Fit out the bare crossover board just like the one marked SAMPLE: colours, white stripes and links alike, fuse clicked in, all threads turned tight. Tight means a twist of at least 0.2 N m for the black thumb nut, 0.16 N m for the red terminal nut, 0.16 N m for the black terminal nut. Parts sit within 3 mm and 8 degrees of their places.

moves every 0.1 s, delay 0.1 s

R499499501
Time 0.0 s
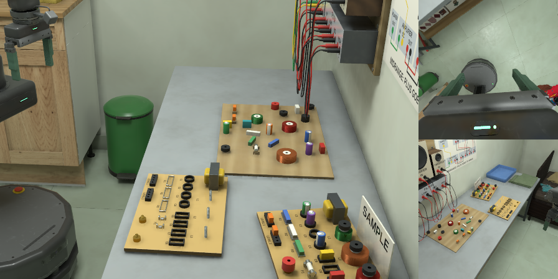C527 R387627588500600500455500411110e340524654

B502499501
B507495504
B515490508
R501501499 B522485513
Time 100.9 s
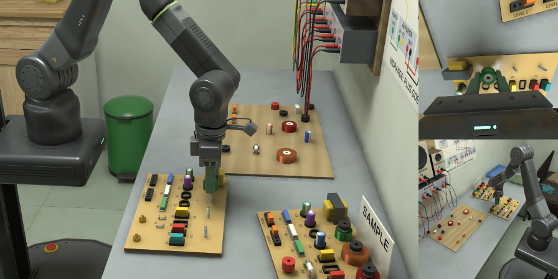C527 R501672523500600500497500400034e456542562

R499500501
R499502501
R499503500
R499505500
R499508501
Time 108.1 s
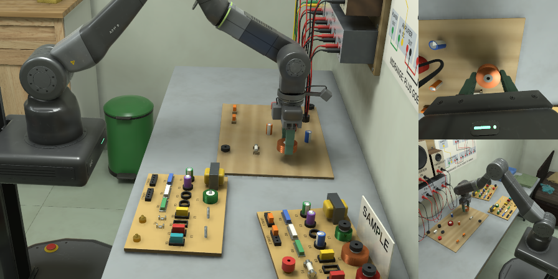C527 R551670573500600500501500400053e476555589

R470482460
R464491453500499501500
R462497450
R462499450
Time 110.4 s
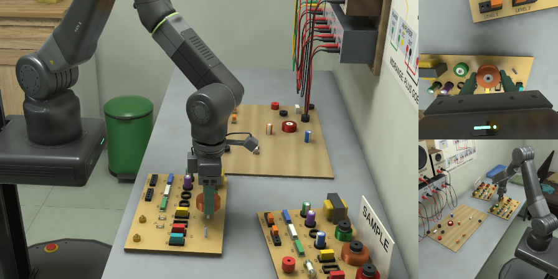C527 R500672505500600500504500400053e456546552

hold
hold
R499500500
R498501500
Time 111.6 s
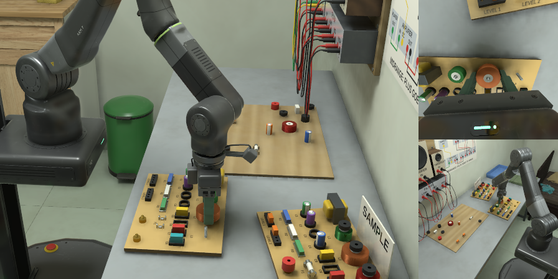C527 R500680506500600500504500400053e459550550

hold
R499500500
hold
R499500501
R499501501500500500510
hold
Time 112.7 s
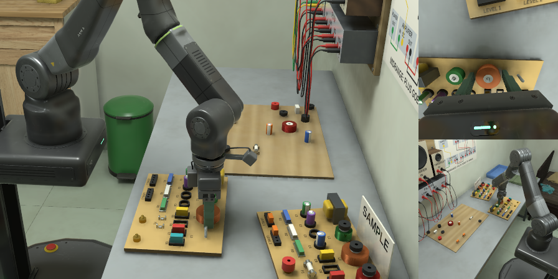C527 R500680505500600500504500400063e460550550

R500477502
R502469506
R505468513500500500494
R513474530500500498500
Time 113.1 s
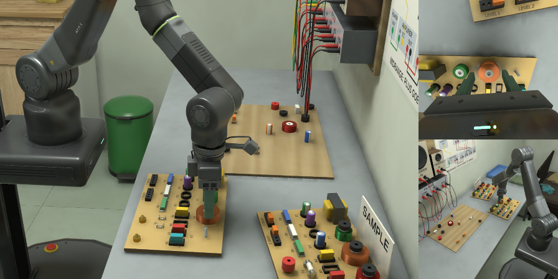C527 R501669508500600500504500400063e455544554

R522483547500499497500
R527492557500498496500
R528497561501497495500
R528499562501498494500
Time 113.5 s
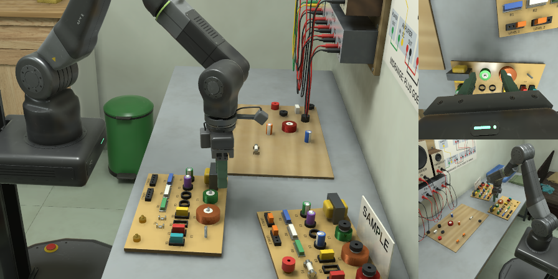C527 R512665530505600500506500400057e455540568

R528499562501498494500
R528499562501498494500
R528499562501498495500
R528499561501497495500
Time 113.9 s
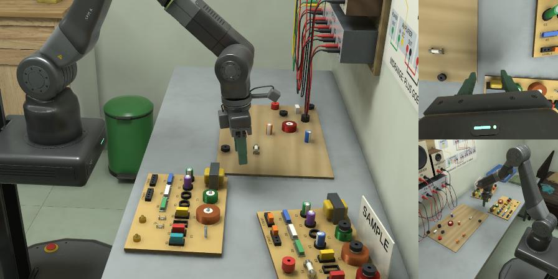C527 R523665553513599501509500400057e457539581

R529499561501497494500
R529500562501498494500
R529500562501498494500
R529499561502498494500
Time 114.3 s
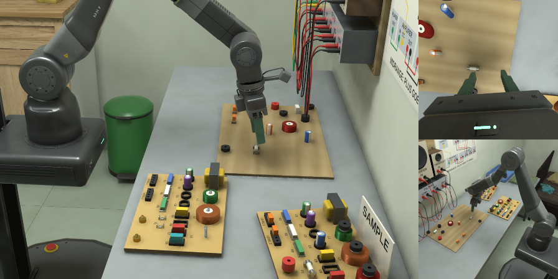C527 R535665580520598502512499401057e461541594

R528499561502498495500
R529500560501498495500
R529501558501497495500
R529508548501498495500
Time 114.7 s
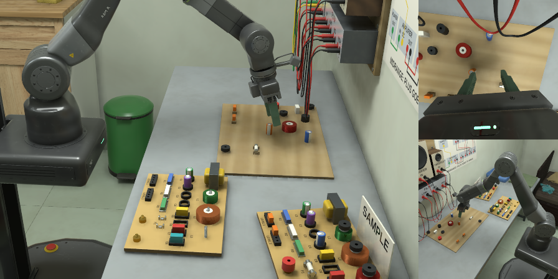C527 R550665609528596504516500401057e465546607

R527516536501499497500
R520519520
R513517506
R505509499
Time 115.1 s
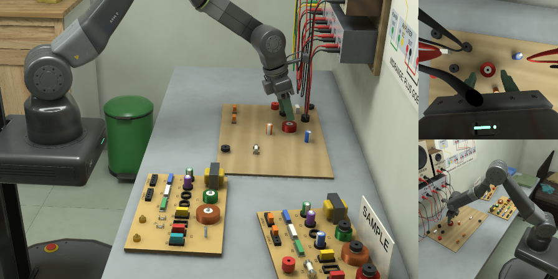C527 R559672619530595505517500401057e472555613

R501502498
hold
hold
hold
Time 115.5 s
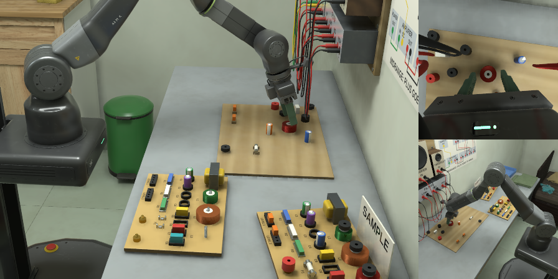C527 R559673619530595505517500401057e473555613

hold
R499500499
R499500498
hold
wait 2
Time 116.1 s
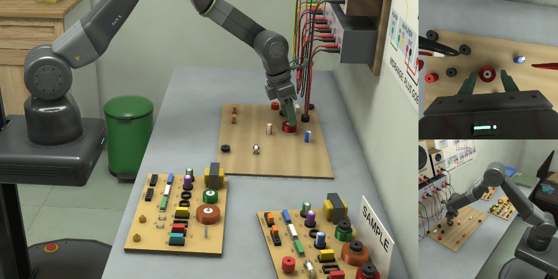C527 R559673618530595505517500401057e473555612

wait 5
R499505501
R499510502
R499513501
R499511500
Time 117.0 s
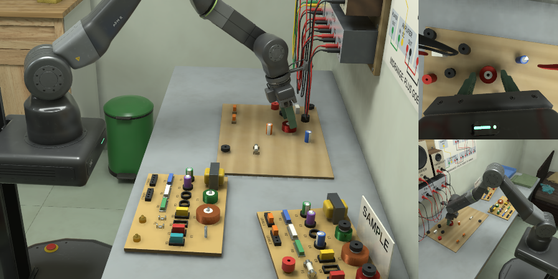C527 R559677619530595505517500401057e475557613

R499508500
R500505500
R500503499
R499500499
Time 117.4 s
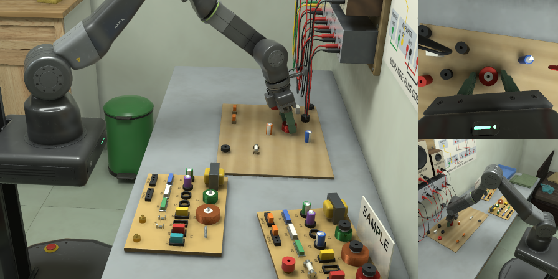C527 R560680619530595505517500401057e476559614

hold
R499499500500499499480
hold
R499499499500500500500
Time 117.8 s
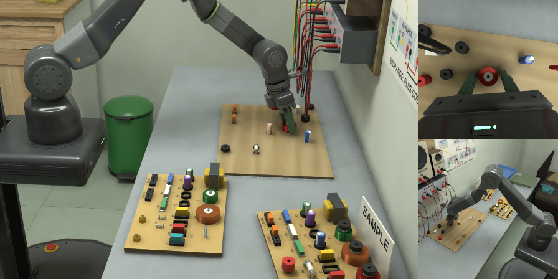C527 R559680619531595505518500402057e476559614

hold
hold
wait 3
R499491500
R499482500
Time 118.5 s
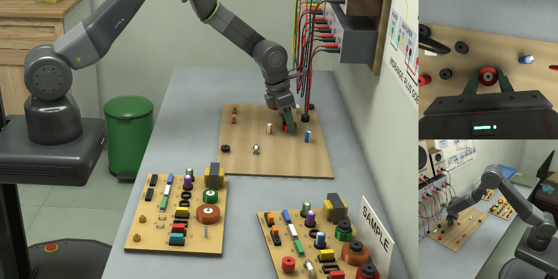C527 R559680619530595505517500401043e475558614

R494474500
R489471497
R482469486
R477472471
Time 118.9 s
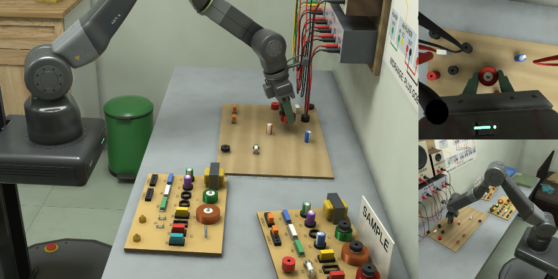C527 R556669618530595505517500402043e468550611

R475482456
R474492446500499500500
R474498441
R474498440
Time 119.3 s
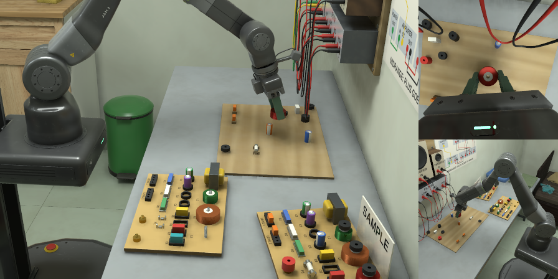C527 R544663596531595506518500402043e461542599

R474499441
R474499441500499500500
R475499440
R475499440
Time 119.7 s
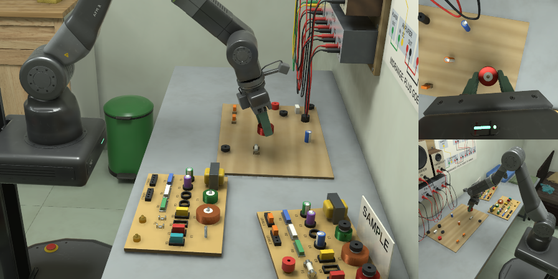C527 R535663573531595507519501402043e457538586

R474499440499499501500
R474499441
R475499441500499500500
R475499441
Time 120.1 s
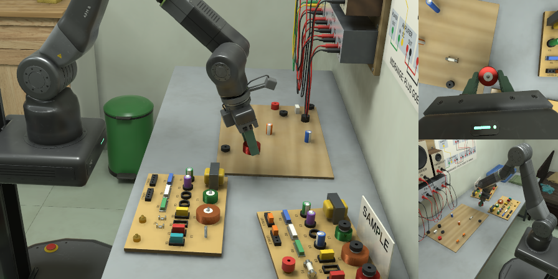C527 R523663544530595507521501402043e453537573

R474499440
R474499441
R475499441499499500500
R475499441
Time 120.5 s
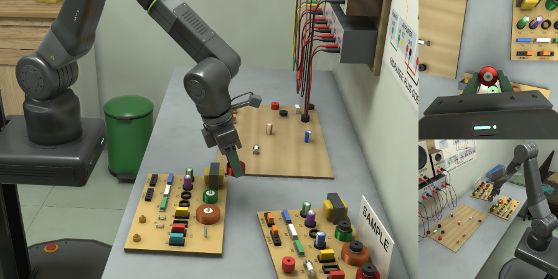C527 R513663522530595507521501402043e449539559

R475499441
R475501444
R478507451500499500500
R482513460
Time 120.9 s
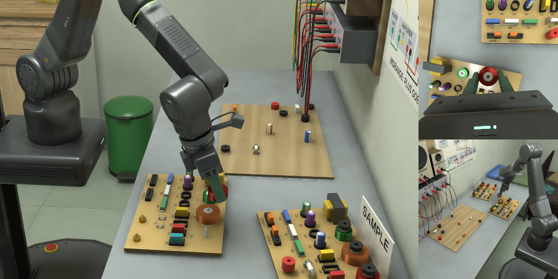C527 R503664497530595507522501402043e446543545

R489516476
R495515490
R498509498
hold
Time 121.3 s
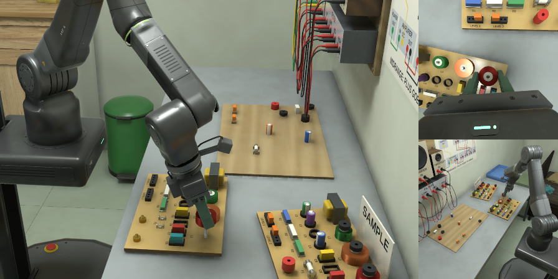C527 R499671488530595508523501403043e447548539

R499499501
hold
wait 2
R500498502
R500498503
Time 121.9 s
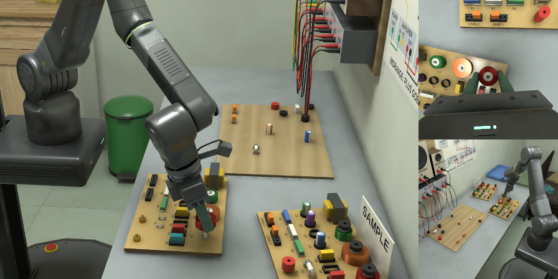C527 R499671488530595508523501403043e447548539

hold
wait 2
R498500500
R498501500
R499503501
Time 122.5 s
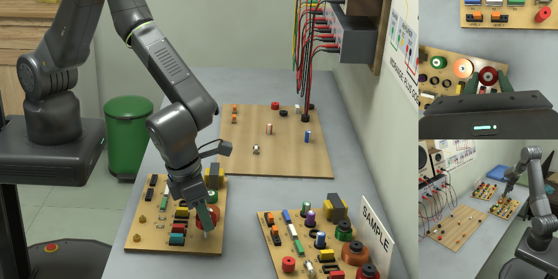C527 R499671488530595508523501403043e447548539

R499505501
R499508501
R499511501
R499511501
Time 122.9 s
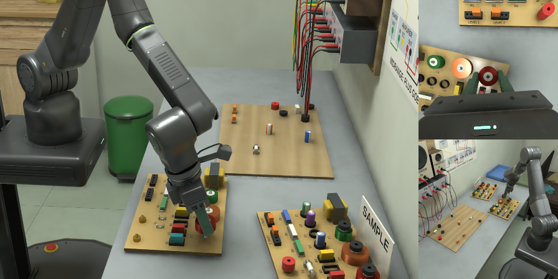C527 R499675488530595508523501403043e449550537

R499510500
R499507500
R499505501
hold
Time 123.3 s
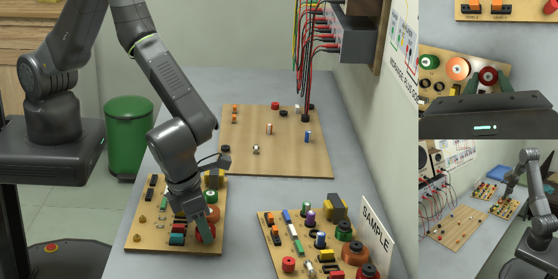C527 R499679488530595508523501403043e450552536

R499500501
hold
hold
R499500501500500500510
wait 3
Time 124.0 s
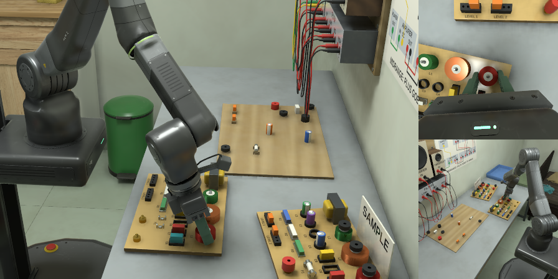C527 R499679488530595507523500403053e450552535

hold
hold
R500489501
R500478501
R500470505
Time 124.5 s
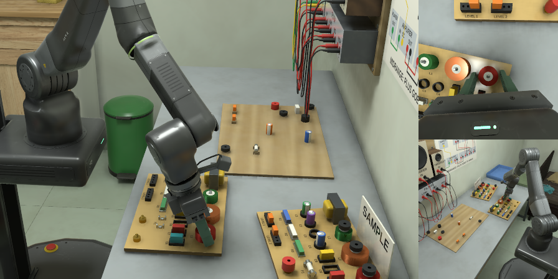C527 R499677488530595508523500403053e449549537

R500469513500499500471
R503475530499495501500
R506484548499490503500
R507492559499486504500
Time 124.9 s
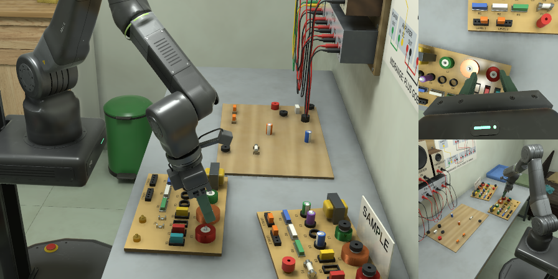C527 R500666497529595508528500404032e446542548

R507497562499484504500
R507499563499483504500
R507500563498483503500
R507499563498483503500
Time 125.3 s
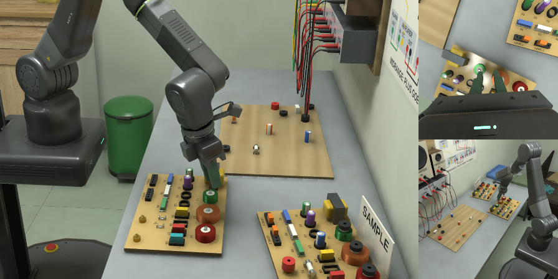C527 R503664523521597512550500413024e448537562

R507499563498483503500
R507499563498483503500
R507500563498483503500
R507500562497483503500
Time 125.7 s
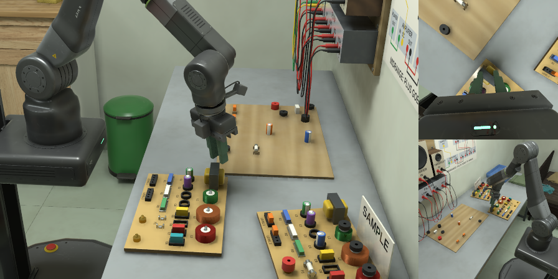C527 R508665553512599512572500431024e450535576

R507499562497483502500
R507499562497484502500
R507499562497484502500
R508500562497483502500
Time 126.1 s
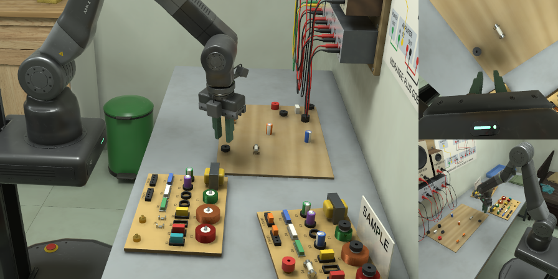C527 R511665577506599510585500448024e451534591

R508499561497483502500
R508499561497483501500
R507500561497483501500
R508501560497484501500
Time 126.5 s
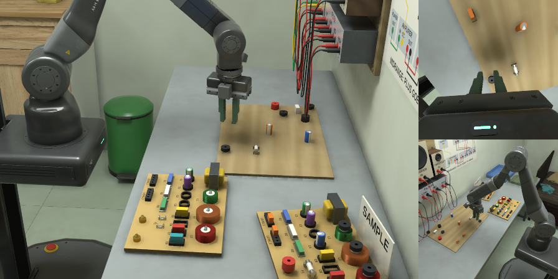C527 R515665606501600504597500474024e453537605

R508502557497485500500
R506508550498487500500
R505514540499491500500
R503517523499496500500
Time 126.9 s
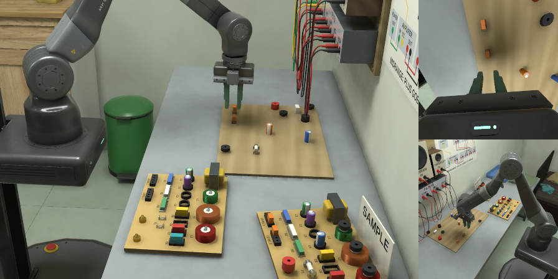C527 R518667626500600500600500492024e456542618

R501516509500499500500
R499509501
R499503499
hold
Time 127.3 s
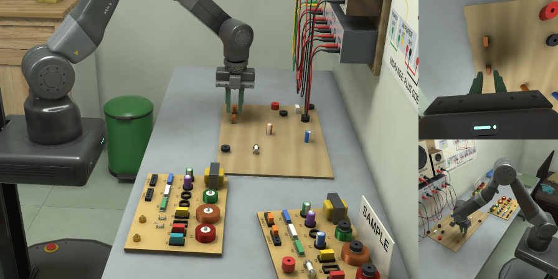C527 R519673631500600500600500494024e458545620

hold
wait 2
R499499498
hold
R499499498
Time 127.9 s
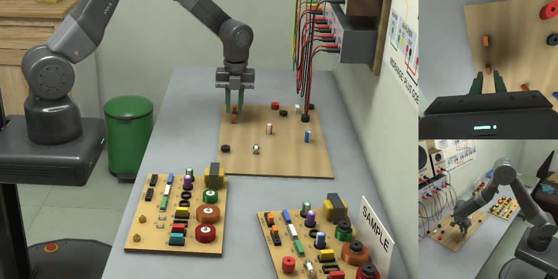C527 R519673630500600500600500494024e458544620

hold
hold
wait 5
R500505501
R500511503500501500500
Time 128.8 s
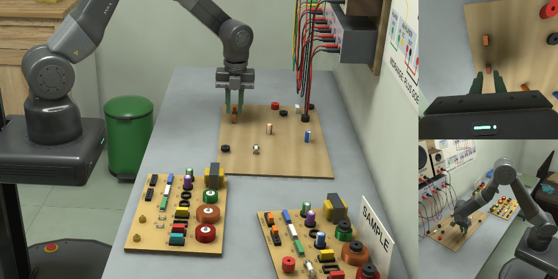C527 R519674630500600500600500494024e459545620

R500513502
R499511500
R499506499
R499502499
